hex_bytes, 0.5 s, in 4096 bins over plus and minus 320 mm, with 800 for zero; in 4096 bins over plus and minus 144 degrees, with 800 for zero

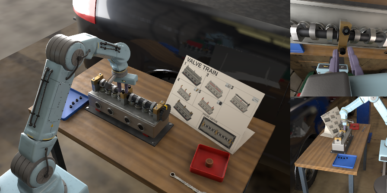R -112 837 1051, 1 100 0, 95 -1 -30, 21. Base. Camera 1030, 0 64 77, 100 0 0

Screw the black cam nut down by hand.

7C68208008018014B6B51800800800
